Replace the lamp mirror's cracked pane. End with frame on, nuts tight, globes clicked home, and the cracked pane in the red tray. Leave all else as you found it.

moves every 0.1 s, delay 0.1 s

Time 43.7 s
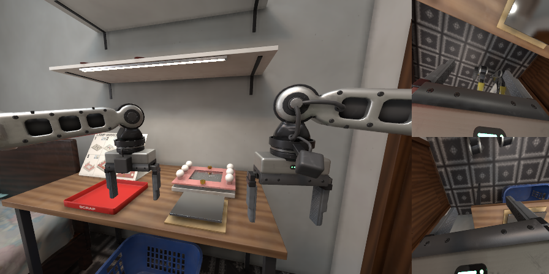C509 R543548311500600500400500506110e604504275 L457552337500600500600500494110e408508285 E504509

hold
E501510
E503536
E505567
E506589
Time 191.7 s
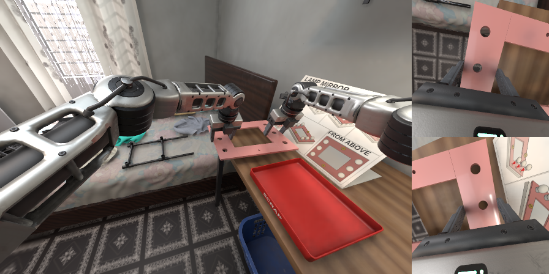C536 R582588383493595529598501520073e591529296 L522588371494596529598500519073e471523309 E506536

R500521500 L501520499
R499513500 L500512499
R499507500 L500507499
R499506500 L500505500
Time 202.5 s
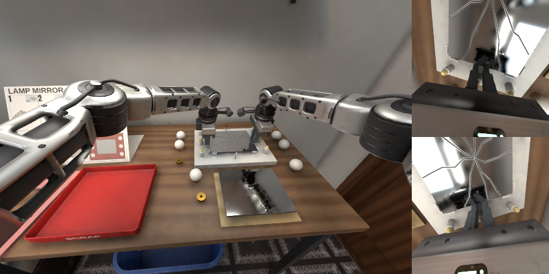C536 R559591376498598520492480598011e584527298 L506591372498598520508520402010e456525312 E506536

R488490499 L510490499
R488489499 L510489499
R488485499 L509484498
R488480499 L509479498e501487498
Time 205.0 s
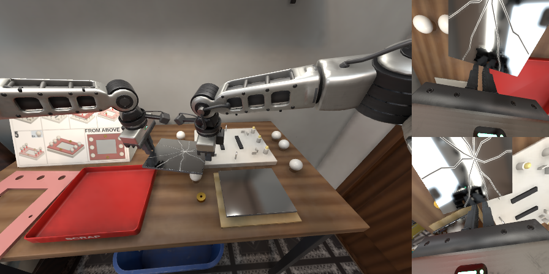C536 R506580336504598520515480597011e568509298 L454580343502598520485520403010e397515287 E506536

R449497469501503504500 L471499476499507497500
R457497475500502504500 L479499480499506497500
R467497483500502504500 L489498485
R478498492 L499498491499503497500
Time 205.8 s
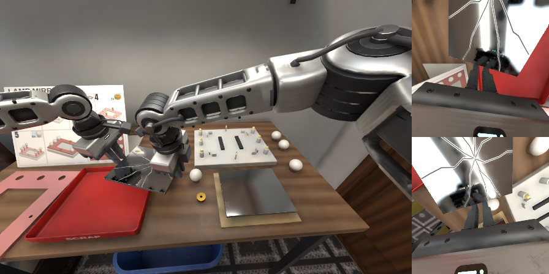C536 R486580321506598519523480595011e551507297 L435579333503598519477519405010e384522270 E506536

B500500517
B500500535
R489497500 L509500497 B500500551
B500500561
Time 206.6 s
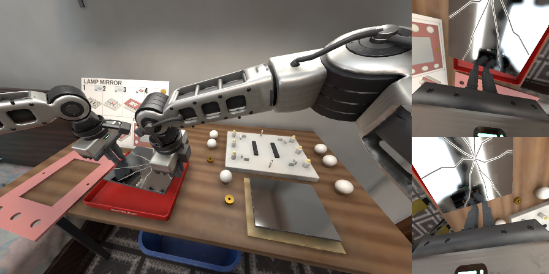C536 R486580321506598519522480596011e553508296 L435580333504598520477520405010e385522272 E506536

B500500520
R491498501 L511499498
L512499499499502497500
R491497501501499504500 L511499498
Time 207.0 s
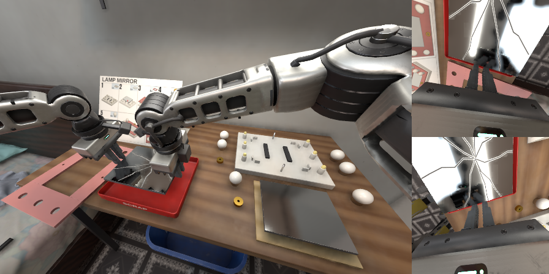C536 R486580321506598519522480595011e551507297 L435580333504598520477520405010e384522269 E506536

hold
hold
hold
R490506501 L509508497
R489515501 L509516498
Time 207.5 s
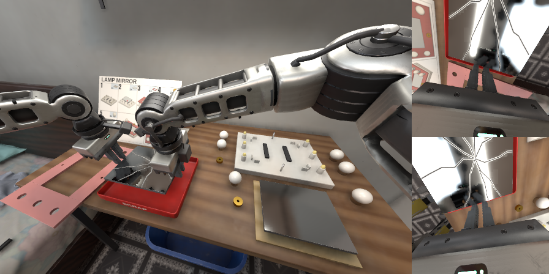C536 R486580321506598519523480595011e551507297 L435580333503598519477520405010e384522270 E506536

R489519500501499504500 L509521498
R489519500 L509520498
R489519500 L509520497
R489520501 L509521497499502496500
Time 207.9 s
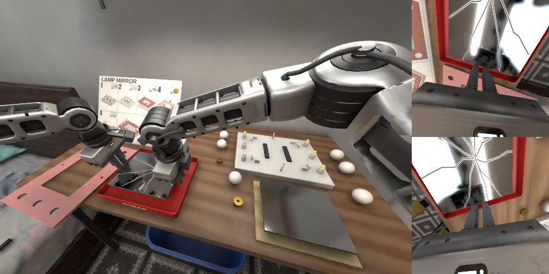C536 R486588321506598519523480595011e550511298 L435588333503598519477520405010e384524270 E506536

R490517501 L510519497
R490514500 L510516497
R490509500 L510510498500502497500
R490505501 L510507497
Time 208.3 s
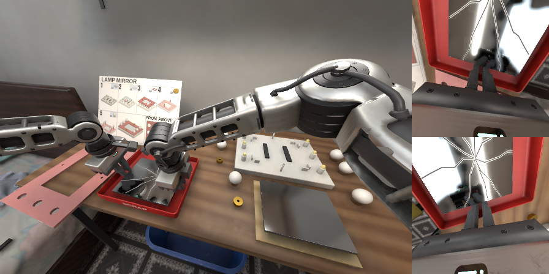C536 R486596321506598519523480595011e549516299 L435596333504598519476519405010e384526271 E506536

R490501501 L510503497
hold
hold
R493499500 L507500498499501497500
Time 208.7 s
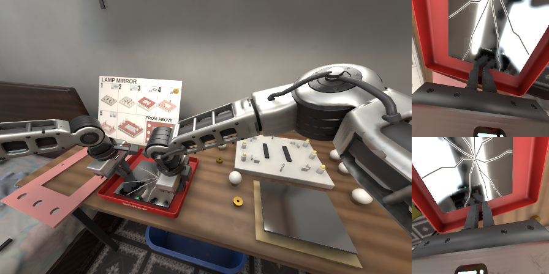C536 R486598321506598519523480595011e548517299 L435598333504598520476520405010e384526272 E506536

R496499500500500503500 L504500499500501498500
R498499500500500502500 L501499500500500499500
R500499500500500501500 L499499500
R502499500 L498499501
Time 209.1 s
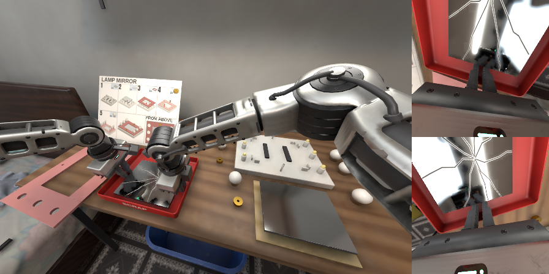C536 R486598321505598519523481595011e549517299 L435598333504598519476520405010e384527271 E506536

R503497499 L497497501
R502486499 L498486501500500500500
R501473500 L500473500
R505463500500499500500 L505463498e500487497
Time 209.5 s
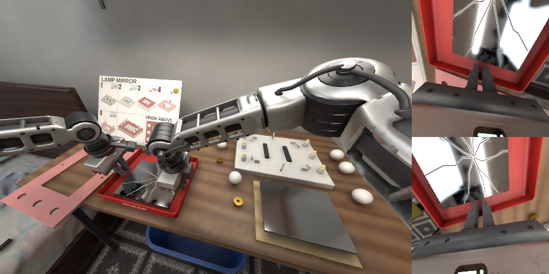C536 R486594320504598519524481595011e550515299 L434594334505598519476520405010e384526270 E506536

R512460500 L512461497500499500500e503485502
R527472499500497500500 L527472494500497500500
R540487498500496500500 L541487490499495500500
R550496498500495499500 L549497488499495500500
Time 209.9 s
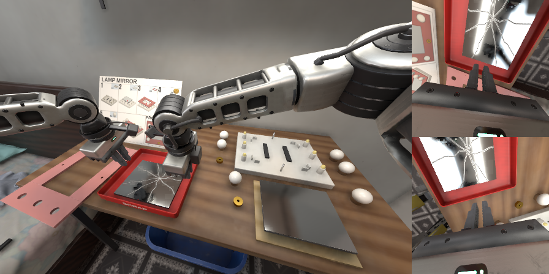C536 R495580320503598519520480596011e559507298 L442580332504598520479520404010e385521272 E506535

R552499498500495499500 L551500487500495500500
R553501498499494500500e551496488 L552500487500495500500e530485533
R553501498499494500500 L552500487500494500500e535484534
R553500497500495500500 L552500487500494500500e539485533
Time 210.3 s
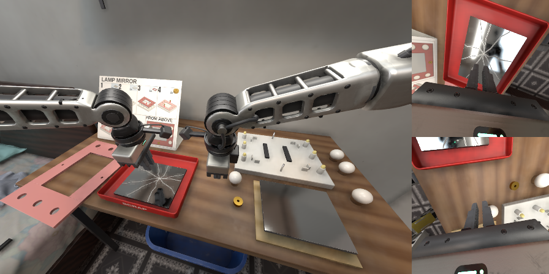C536 R517580319502598519512481597011e580504294 L464580326502598520487520403010e396515285 E506536

R553500497500495499500 L552501487500495499500e543489531
R553500498500495499500 L552500487500495499500e546490528
R553501498500495500500 L551500487500494500500e549491525
R553500497500495500500 L552500487500494500500e552493522
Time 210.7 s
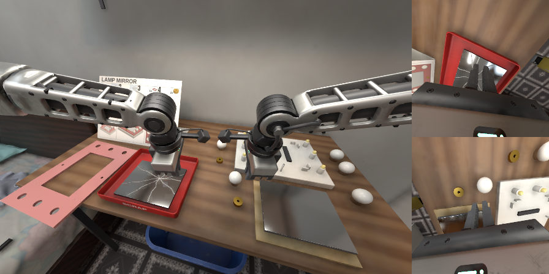C536 R540580318500598520505480598011e601505284 L486580321500598520495520402010e414510299 E506536

R553500497499494499500 L552501487500495499500e553496518
R552500498499494499500 L551500488500495499500e552497513
R549501498500495500500 L548500488500495499500e550498509
R537502498500497500500 L536501491500496500500
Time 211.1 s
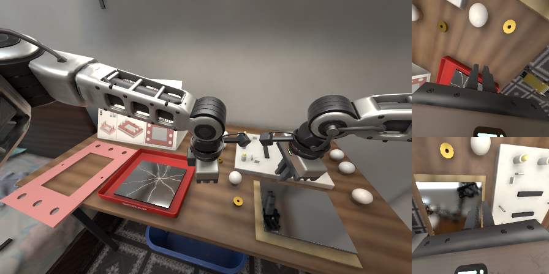C536 R562580317499598519496481598011e619510269 L508580315499598520503520402010e437507307 E506536

R522501499500498499500 L521502495
R509501500500499499500 L509502498500499499500
hold
hold
